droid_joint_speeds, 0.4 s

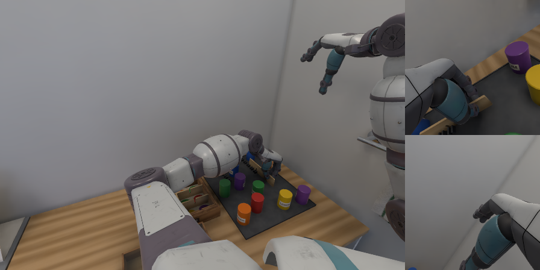R joints 90 -4 -22 109 15 -94 14, 788 99 539, 52 24 -82, 74 35 57, 119, tips 21 -14 152, 30 130 154, 6 130 155. L joints 87 46 -64 89 77 -52 -14, 824 177 52, 3 -4 -100, -66 75 -5, 0, tips 22 -47 152, 33 -67 154, 9 -67 154. Torso joints 409. Base. Camera 62 257 663, 83 28 -48, 30 -95 -3

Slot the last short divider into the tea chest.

[0.00, 0.00, 0.00, 0.00, 0.00, 0.00, 0.00, 0.00, 0.000, 0.000, 0.000, 0.000, 0.000, 0.000, 0.000, 0.000, 0.000, 0.14, 0.04, -0.01, 0.08, 0.06, -0.11, 0.07, 1.00, 0.000, -0.006, -0.003, 0.000, 0.004, -0.001, -0.001, 0.005, -0.001, -0.001, 0.000, 0.000, 0.000]
